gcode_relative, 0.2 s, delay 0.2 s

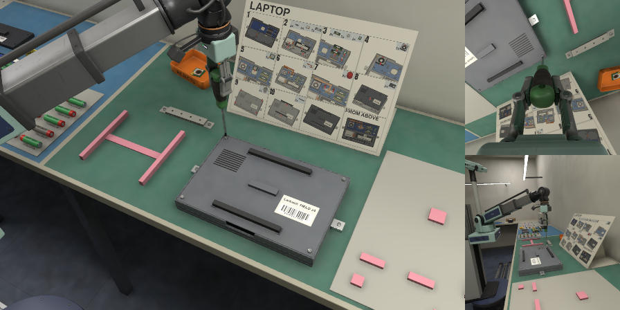R 597 -434 205, 0 0 -100, 46 89 0, 31. Base. Camera -59 -847 820, 58 35 -74, 46 -88 -6

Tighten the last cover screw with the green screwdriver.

G91 G1 X0.3 Y-0.7 Z0.2 A0.1 B0.2 C25.6 S21.6
